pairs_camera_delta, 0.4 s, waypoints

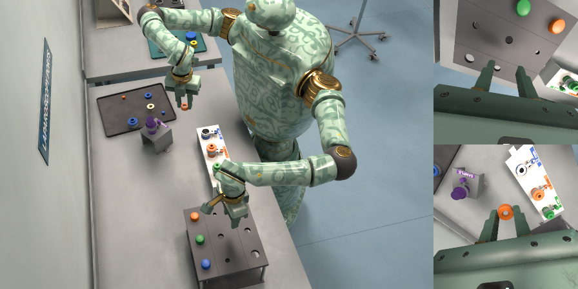R -111 -139 1382, 0 64 77, 98 16 -13, 27. L 42 213 1160, 1 65 76, -39 -70 60, 40. Base. Camera 1254, 0 -65 -76

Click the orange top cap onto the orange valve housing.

R: position x=+76 y=+66 z=-2 rotation rx=-0.4 ry=-2.9 rz=-3.7 grip=-27 | L: position x=+0 y=+0 z=+0
